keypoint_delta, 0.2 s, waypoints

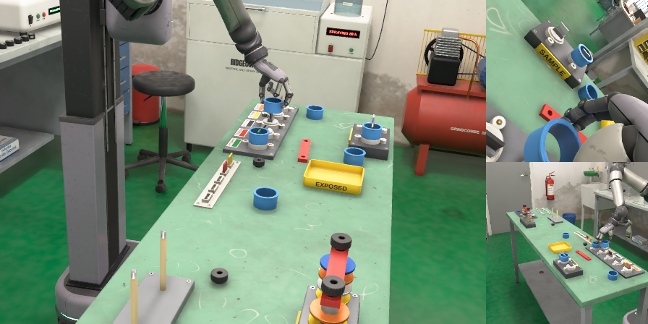R 112 476 1497, 0 100 -1, 93 0 -38, 44, tips 13 11 104, 20 67 105, 5 68 105, -8 36 47. Base. Camera 576, 3 40 92, 100 -6 0

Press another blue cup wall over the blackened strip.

R500507546512499489488499513t501517497i499491499m500491498r500500500 B500500500
